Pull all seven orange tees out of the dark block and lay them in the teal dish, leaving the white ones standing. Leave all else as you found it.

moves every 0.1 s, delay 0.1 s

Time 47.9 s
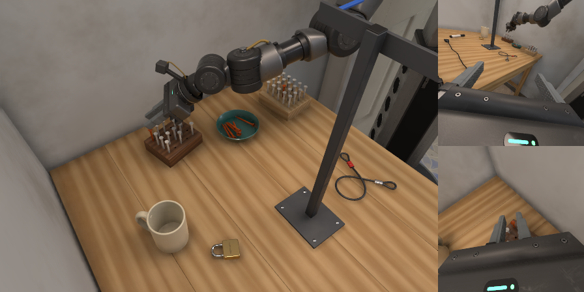C548 R449643399422562495492498600022e564595422 L676639340405507532531496595110e766578356

hold
R501499500500500500500
hold
R500500500
R500504500
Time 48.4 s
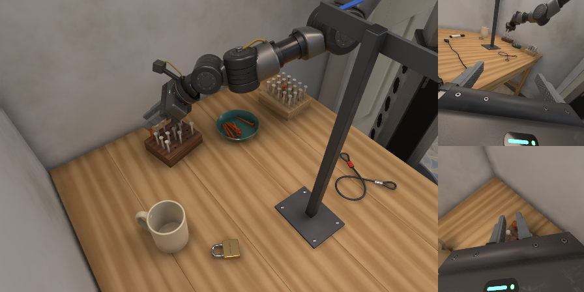C548 R448643399422563495494500600022e563593421 L676639340405507532531496595110e766578356

R500509500
R500513500
R500513500
R500511500
R500507500
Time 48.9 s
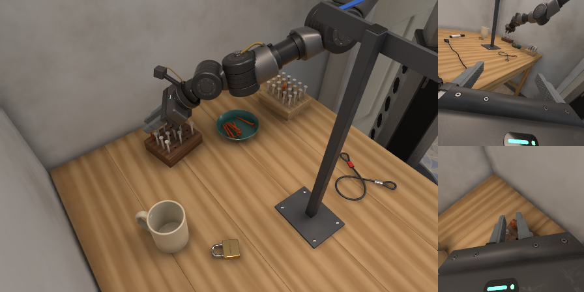C548 R448648399422563496495500600022e562593422 L676639340405507532531496595110e766578356

hold
hold
hold
R500500500500500500478
hold
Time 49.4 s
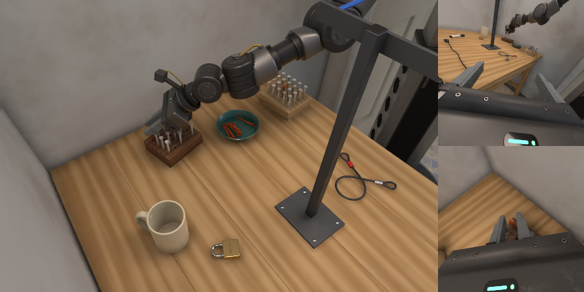C548 R448649399422563495494500600022e561592422 L676639340405507532531496595110e766578356

hold
hold
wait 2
R500496500
R500489500
R501477500
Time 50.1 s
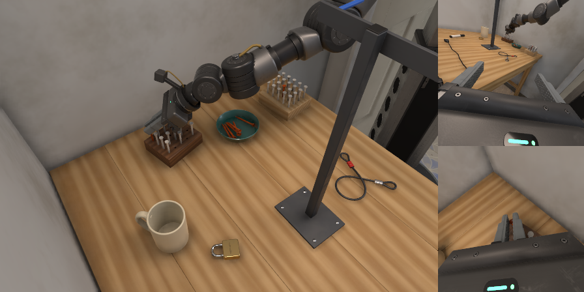C548 R448649399422563495494500600009e561592422 L676639340405507532531496595110e766578356

R501464500
R501459500
R500461501e504498493
R500472500e502497494
R499486500e500498496
